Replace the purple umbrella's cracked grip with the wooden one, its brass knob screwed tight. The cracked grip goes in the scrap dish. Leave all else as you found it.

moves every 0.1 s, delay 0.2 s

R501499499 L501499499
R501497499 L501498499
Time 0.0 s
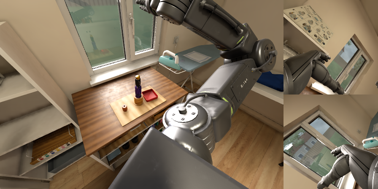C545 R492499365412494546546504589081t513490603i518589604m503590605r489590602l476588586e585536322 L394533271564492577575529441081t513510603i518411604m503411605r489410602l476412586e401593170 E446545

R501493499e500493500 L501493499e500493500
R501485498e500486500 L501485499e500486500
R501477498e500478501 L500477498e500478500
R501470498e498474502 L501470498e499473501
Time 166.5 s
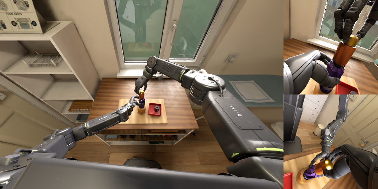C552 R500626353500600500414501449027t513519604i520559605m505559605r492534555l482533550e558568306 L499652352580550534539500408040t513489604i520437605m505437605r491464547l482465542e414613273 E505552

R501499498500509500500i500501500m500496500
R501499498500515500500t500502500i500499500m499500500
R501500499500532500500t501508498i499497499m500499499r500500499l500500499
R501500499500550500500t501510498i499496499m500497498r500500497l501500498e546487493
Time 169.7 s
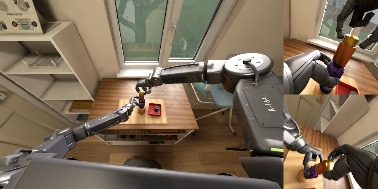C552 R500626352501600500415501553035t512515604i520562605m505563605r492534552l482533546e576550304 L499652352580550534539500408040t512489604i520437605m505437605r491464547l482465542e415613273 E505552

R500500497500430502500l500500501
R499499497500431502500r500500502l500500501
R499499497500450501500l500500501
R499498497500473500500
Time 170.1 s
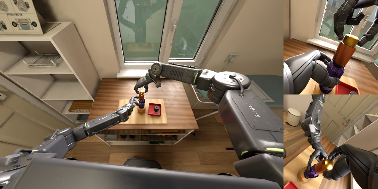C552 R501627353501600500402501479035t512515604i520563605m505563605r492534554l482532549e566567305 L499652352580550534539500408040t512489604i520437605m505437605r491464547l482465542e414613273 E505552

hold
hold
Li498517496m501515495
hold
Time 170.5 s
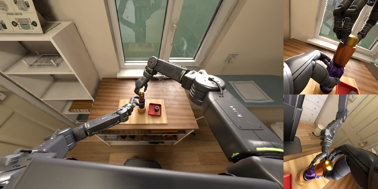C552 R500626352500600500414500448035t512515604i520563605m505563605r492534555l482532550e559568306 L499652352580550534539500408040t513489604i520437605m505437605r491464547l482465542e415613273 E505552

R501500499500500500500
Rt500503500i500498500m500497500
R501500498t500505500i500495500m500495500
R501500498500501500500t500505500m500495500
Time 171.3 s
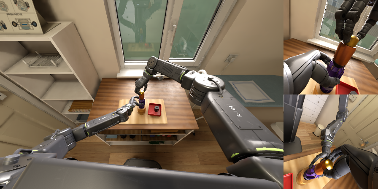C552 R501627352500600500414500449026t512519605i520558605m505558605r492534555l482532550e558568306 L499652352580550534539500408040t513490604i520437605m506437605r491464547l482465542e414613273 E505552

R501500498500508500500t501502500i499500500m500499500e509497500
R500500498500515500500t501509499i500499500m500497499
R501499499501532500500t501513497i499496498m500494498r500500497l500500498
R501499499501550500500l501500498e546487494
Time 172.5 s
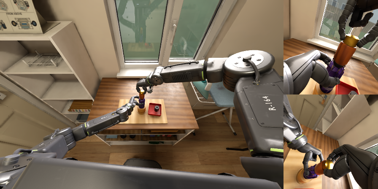C552 R501626352501600500419501559022t512520604i520555605m505555605r492534550l482533545e575546304 L499652352580550534539500408040t513490604i520437606m506437605r491464547l482465542e414613273 E505552

R501498501502570501500
R500498501502562500500e469515507
R500498499501540500500 Lt504468491i498516496m499515495
R500498499501519499500
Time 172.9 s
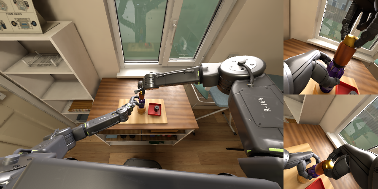C552 R500626352500600499473501596022t511520604i520554605m505555605r492535548l482534544e572552305 L499652352580550534539500408040t512490604i520437606m506437605r491464547l482465542e414613273 E505552

Rt502513497i499495498r499501499l500501499
Rt502511498i499496499m500493498
R501499498500501500500
hold
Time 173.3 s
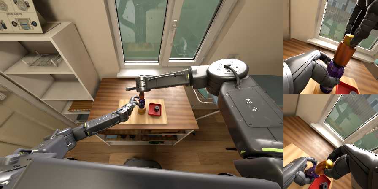C552 R501627352500600500508500600022t512520604i520555605m505555605r492535548l482535543e566554306 L499652352580550534539500408040t513490604i520437606m506437605r491464547l482465542e415613273 E505552

hold
R501499499500494500500t501509498i500496499m500494498
R501499499500486500500t500503499i500498499m500498499
R501499499499467500500t500499500i500501500m500501500
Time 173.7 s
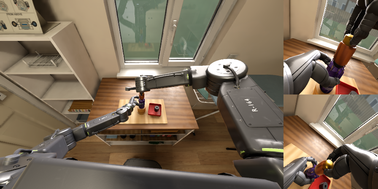C552 R501627352500600500508500600022t512520604i519555605m505555606r491536547l482535543e566555306 L499652352580550534539500408040t513490604i520437605m506437605r491464547l482465542e414613273 E505552

R501499499499450500500e527490494 Le501501501
R502499498499440500500t499498500i500502500m500502500
R502499498500439501500t499498500i500503500m500502500
R501499498500443501500t500495500i500506500m500506500r500500501l500500501
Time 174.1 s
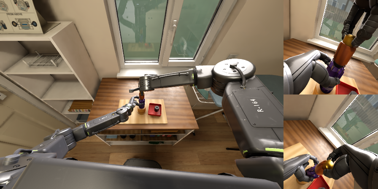C552 R500627352501600499478501598025t513518605i520556605m504557606r491536547l482535543e572553305 L499652352580550534539500408040t513490604i520437605m506437605r491464547l482465542e415613273 E505552

R500498500501449501500t500497500i500506500m500507500r500500503l500499503
R500498502501453501500t501499500i500504500m501507500r500499503l500499502
R500498501501451501500i500501500m501502499r500498505l501498504
R501499499500444501500r500499504l500500503
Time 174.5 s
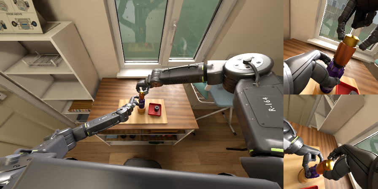C552 R501627352502600499422502563035t512515605i520562605m504562606r491536548l482535544e576549304 L499652352580550534539500408040t513490604i520437605m506437605r491464547l482465542e414613273 E505552

R501499497499437502500m500498500r500499504
R500499497499432502500r500500502l500500501
R499499497499440502500r500500502l500500501
R499499497500461502500
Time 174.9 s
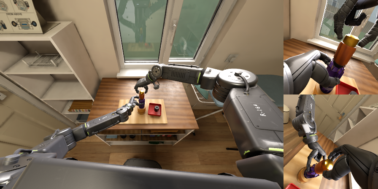C552 R501626353502600500400502507036t513515605i520563605m505564605r491534554l481534548e574563304 L499652352580550534539500408040t513490604i520437605m506437605r491464547l482465542e414613273 E505552

Rl501500501
hold
R501499498501499499500
Rl500499501
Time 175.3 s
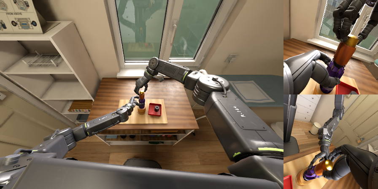C552 R501626352499600499410499455035t513515605i520563605m505563605r491534555l481534549e562568305 L499652352580550534539500408040t513490604i520437605m506437605r491464547l482465542e415613273 E505552

Rt500502500i500497500m500497500
R501499499t500505500i500495500m500495500
R502499499501500499500t500505500i500495500m500495500
Rt500505500i500495500m500495500
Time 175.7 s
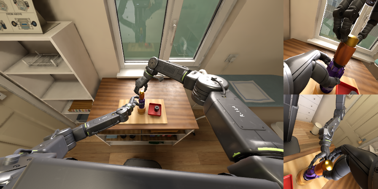C552 R500626352500600500411500455034t513515605i520563605m505562605r491534556l482533550e561568305 L499652352580550534539500408040t513490604i520437605m506437605r491464547l482465542e414613273 E505552

Rt500505500i500495500m500495500
R501499498500501500500t500501500i500499500m500499500
Rt501510497i499495498m500495498r500500499l501500499
R501499499500502500500t502522493i499490497m500491496r500500497l501500498
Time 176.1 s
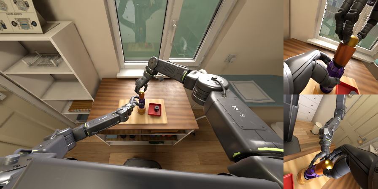C552 R501626352501600501411501455025t513520605i520557606m505557606r491534556l482533550e561568306 L499652352580550534539500408040t513490604i520437605m506437605r491464547l482465542e414613273 E505552

R500499499500503500500t503530489i498485495m499486494
R500499498500505500500t503528489l501500498
R500498498500507500500t503528489i498484495m500486494r500500498l501500498e506497500
R501498498500511500500r500500498
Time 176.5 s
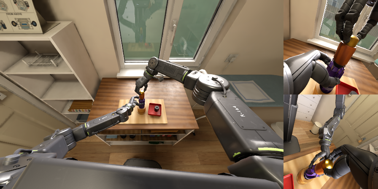C552 R501626352501600500410501457021t513522604i520557605m505555605r491534553l482533548e562568305 L499652352580550534539500408040t513490604i520437605m506437605r491464547l482465542e414613273 E505552

R501498498500517500500r500500498l500500498
R502499498501527500500
R501499498501537500500r500500498l500500498e533489495
R501499498501543500500
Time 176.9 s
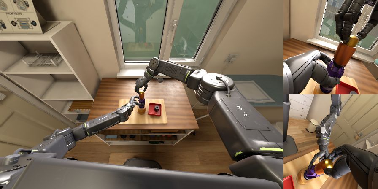C552 R501626352501600500406501467020t512522604i521556605m506555605r492533551l483533546e565567305 L499652352580550534539500408040t513490604i520437605m506437605r491464547l482465542e414613273 E505552

R501499499501546500500
R501499499501547500500t506528488r500501498l500501499e513464500
R500499499500547501500
R501499497500547501500e495458502
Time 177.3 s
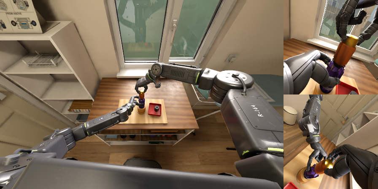C552 R501626353502600501402502519020t511522604i521555605m506555605r492533549l482533544e577558303 L499651352580550534539500408040t513489604i520437605m506437605r491464547l482465542e414613273 E505552

R500499497500546501500
R500499497500546501500
R500499499501547501500t507528489r500501499l500501499
R500498500501548501500
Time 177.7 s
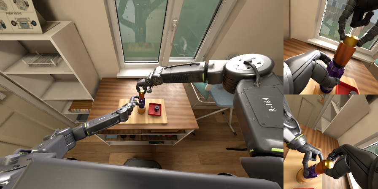C552 R501626352502600500421501561020t511522604i521555605m506555605r492534548l482534544e576548304 L499652352580550534539500408040t513490604i520437605m506437605r491464547l482465542e414613273 E505552

R500498501501549500500t510528489m498485494
R500498500501549500500
R500498499501547500500e473509506 Lt505468491m499515495
R500498499501536500500
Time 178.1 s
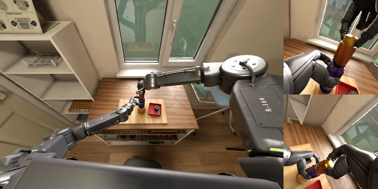C552 R501626352501600500463500593020t510522604i521555605m506555605r492535547l482535543e574551305 L499652352580550534539500408040t513489604i520437605m506437605r491464547l482465542e414613273 E505552

Rt510529488m500487494r499501500
hold
hold
R502498498500502500500t511529488i496484494
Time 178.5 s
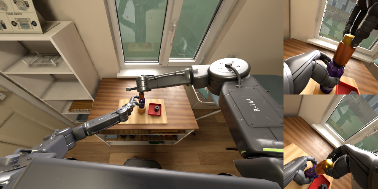C552 R501626352501600501505499600019t510523604i521555605m504555605r492535547l482535543e567554306 L499652352580550533539500408040t513489604i520436606m506437605r491464547l482465542e414613273 E505552

hold
hold
hold
R500498499500499500500t508518495i498490497m500492497
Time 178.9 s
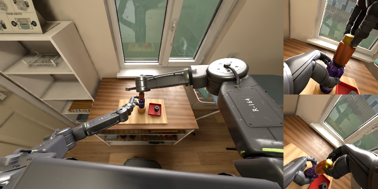C552 R501626352501600501507499600020t510523604i520555605m504555605r491536547l482535543e566554306 L499652352580550533538500408040t513489604i520436606m506437605r491464547l482465542e414613273 E505552

R501498499500496500500t501503500i500498500m500499500
R501498499500489500500t500499500i500501500m500501500
R501499499500482500500t500499500i500502500m500501500
R500499499499473500500t501499500i500502500m500502500
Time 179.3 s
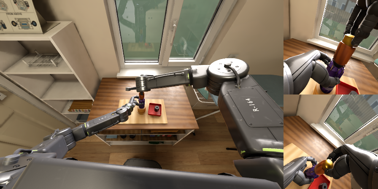C552 R501626352501600501505499600022t509521604i520556605m504555605r491536547l482535543e567554306 L499652352580550533538500408040t513489604i520436605m506437605r491464547l482465542e414613273 E505552

R501499499499466500500t501498500i500502500m500502500e518492495
R501499498500462500500t501494500i500506500m500507500r500500501l500500501
R501499498500463500500t502494500i500505500m501507500r501497503l500499503
R501499499500473500500t502497500m501505500r500498505l501498504
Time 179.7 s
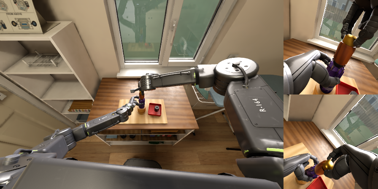C552 R501626353501600500468500595029t510517604i520560606m504559606r491536548l482535543e573552305 L499652352580550534539500408040t514489604i520436605m505437605r491464547l482465542e414613273 E505552

R501499499t502500500m501501500r500499503l501499504 Lt503468492
Rr500500502l500500503
Rr500500502l500500502
hold
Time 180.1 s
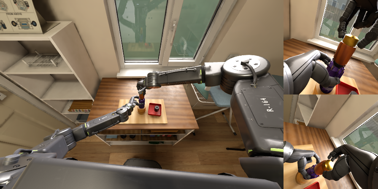C552 R501626353501600500447500585036t512515604i520563606m505564606r491534552l482533547e575550304 L499652352580550534539500408040t513489604i520436605m505437605r491464547l482465542e414613273 E505552

Rr500500502l500500501
Rr500500502l500500501
hold
R501500499
Rl501500501
hold
R501500498
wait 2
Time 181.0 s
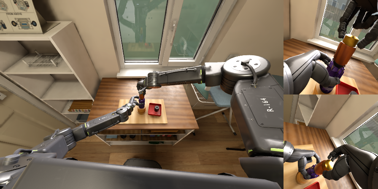C552 R501626353501600500447500585036t513515604i520563606m506564606r492534555l482533550e575550304 L499652352580550534539500408040t513490604i520436605m505437605r491464547l482465542e414613273 E505552

hold
R500499499500500501500t500505500i500494500m500494500
hold
R500499499500501501500t500505500i500494500m500494500
R501499499500501501500t500504500i500494500m500494500
Rt500499500i500494500m500494500
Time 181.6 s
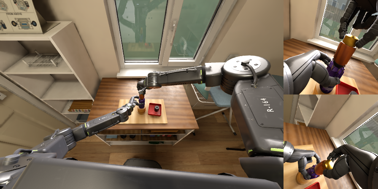C552 R501626353500600500447500585027t513519605i520558606m505558606r492534555l482533550e576550304 L499652352580550534539500408040t513489604i520436605m505437605r491464547l482465542e414613273 E505552

R500499498500501500500t500501499i499498499m500498499 Lt502468492
R500499498500502500500t501513497i499495498m499495497r500500499l500500499
R500499498500503500500t502526492i498491496m499491495r500500498l500500498
R501499499500505500500t503531489i498486496m499486494r500500497
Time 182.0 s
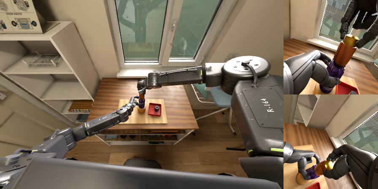C552 R501626353500600500448500585024t513518604i520555605m506555606r492534555l482533550e576551304 L499652352580550534539500408040t513490604i520437605m505437605r491464547l482465542e414613273 E505552

R501498499500507500500t503529489i498486495l501500498
R501498499500512500500m500485494r500500498l501500498
R501499499500517500500r500500498
R500499499500521500500r500500498l500500498e490503503
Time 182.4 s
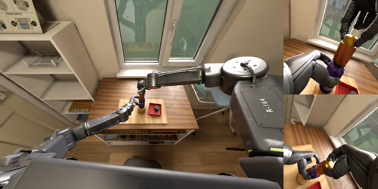C552 R501626352500600500453500588020t512522604i521554605m505556605r492534552l482533548e575551304 L499652352580550534539500408040t513490604i520437605m505437605r491464547l482465542e414613273 E505552

R500499499500524500500
R500499498500525500500t507528489m499484493r500500498l500500498
R501498498500525500500
R501498498500525500500t512529489r500501498l500501498
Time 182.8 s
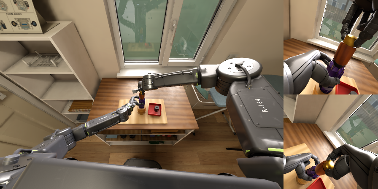C552 R501626353500600500479500598020t507522604i521552605m507556606r492533550l482533545e572553305 L499652352580550533539500408040t513490604i520437605m505437605r491464547l482465542e414613273 E505552

R501498499500524500500e482501504
R501498499500517499500
R501498499500510499500t514529488i497489496m497482492r500501499l500501499
hold
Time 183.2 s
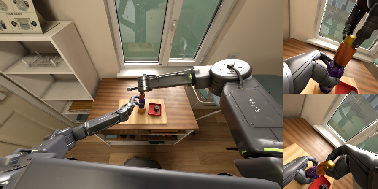C552 R501626352499600500503500600019t506522604i521551604m507557606r492534548l482534544e568554306 L499652352580550533538500408040t512490604i520437605m506437605r491464547l482465542e414613273 E505552

Rt515529488
hold
Rt516529488r499501499
R500499499500500500500t508516496i498494498m499491496r500501500
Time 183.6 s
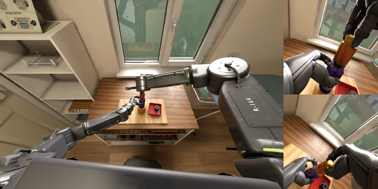C552 R501626352500600500508500600020t507522604i521552605m506557606r492535547l482535543e566553306 L499651352580550533538500408040t512490604i520437605m506437605r491464547l482465542e414613273 E505552

R500499499500498500500t499500500i500499500m500499500r500499500
R501499499500497500500t498499500i500501500m500501500r500499500
R501499499500496500500t499499500i500502500m500501500
R501499498500496500500t500499500i500503500m500502500
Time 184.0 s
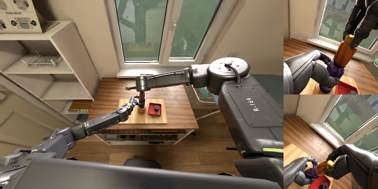C552 R501626353500600500506500600022t507520604i521552605m506558606r492535547l482535543e566553306 L499651352580550533538500408040t513490604i520437605m506437605r491464547l482465542e414613274 E505552

R501499498500496500500t500498500i500503500m500503500
R501498498500496500500t502493499i500510500m500508499r500500503l500499503
R501497499500496500500t504491500i500515500m499509499
R500494499500496500500t504494500i499512500m499506500r500499506l500499505
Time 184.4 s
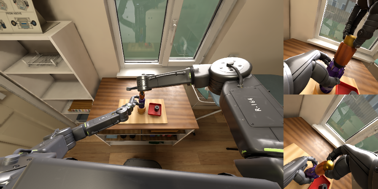C552 R501625353500600500502500600028t507518604i521556605m506561606r492535547l482535543e567553306 L499651352580550534539500408040t513490604i520437605m506437605r491464547l482465542e414613273 E505552

R500490499i499505500
R501486499t502500500i499500500r500500502
R501483499r500500502l500500501
R501484499
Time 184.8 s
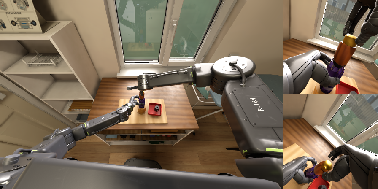C552 R501623352500600500498500600045t511511604i520569605m505568606r492534553l481534548e569552306 L499651352580550534539500408040t513490604i520437605m505437605r491464547l482465542e414613273 E505552

Rr500500502l501500501
Rl501499502
hold
hold
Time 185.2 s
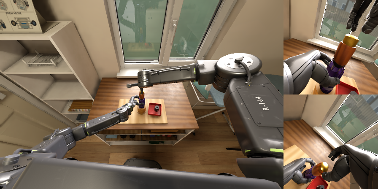C552 R501619353500600500498500600044t512511604i520568605m505568606r492534555l482534549e570549306 L499651352580550534539500408040t513490604i520437605m505437605r491464547l482465542e414613273 E505552

R501496497 Lt501483498i500508499m499507499
R502492495 Lt501500500i500501500m500501500
R502487492 Lt500501500i500499500m500499500
R503484490 Lt500501500i499498500m500498500
R504480487 L500499498t500501500i500498500m500498500
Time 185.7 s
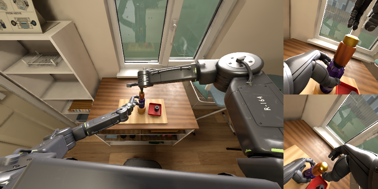C552 R501618352500600500498500600044t512511604i520568605m505568606r492534555l482533550e570549306 L499651352580550534539500408043t513491605i520436606m505436605r491464547l482465542e414613273 E505552

R505478486 L498498498t500502500i500497500m500497500
R505475485e508481496 L493495496t500506500i500493500m500491500r500501503l500501503
R504475485e506474495 L487491493t500509500i500488500m500487500l500501502
R504475485e504469494 L478485489t500509500i500488500m500488500r500502506l501502505
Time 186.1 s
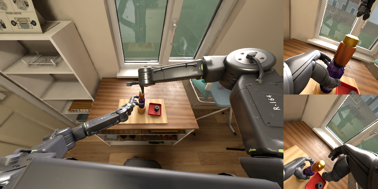C552 R502611348500600500498500600044t512511604i520568605m505568606r492534555l482533550e573545305 L498651352580550534539500408048t513493605i520433606m505433605r491464547l482465542e414613273 E505552

R504477485e503473494 L470480486t500505500r500501503l500501502
R503479487499501500500e504477494 L464476484l501502503
R503482489e502482495 L461475482r500500502l501501502
R503486492e500483495 L463476482t500499500r500499503
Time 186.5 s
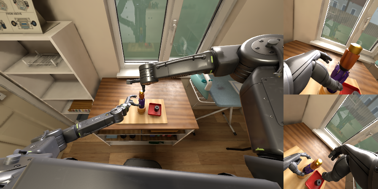C552 R503604344500600501498499600044t512511604i520568605m505568606r492534555l482533550e574537303 L491647349580550534539500408070t513503605i520420606m505420605r491466552l482467547e407610271 E505552

R503489493e499485496 L467478484r500500502l500500501
R502493495e499489497 L475483488r500500502l500500501
R501495496 L484488492
L492494495
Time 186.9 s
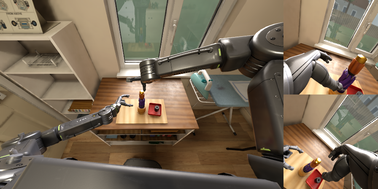C552 R504599341500600500499500600044t512511604i520568605m505568606r492534555l482533550e575530301 L477638343580550534539500408070t513502605i520419606m505419605r491466555l482468549e392599265 E505552

Ll500499501
hold
hold
hold
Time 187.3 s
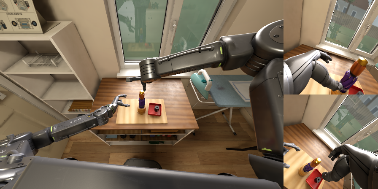C552 R504598341500600500499500600044t512511604i520568605m505568606r492534555l482533550e575529301 L475637342580550534539500408070t513502605i520419606m505419605r491466556l482467550e390597264 E505552

hold
hold
hold
hold
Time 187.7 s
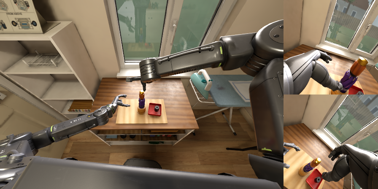C552 R504598341500600500499500600044t512511604i520568605m505568606r492534555l482533550e575529301 L475637342580550534539500408070t513502605i520419606m505419605r491466556l482467550e390597264 E505552

hold
hold
hold
hold
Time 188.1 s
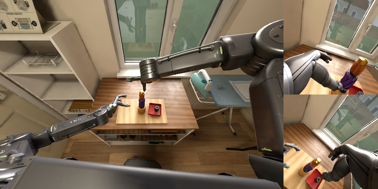C552 R504598341500600500498500600044t512511604i520568605m505568606r492534555l482533550e575529301 L475637342580550534539500408070t513502605i520419606m505419605r491466556l482467550e390597264 E505552

done
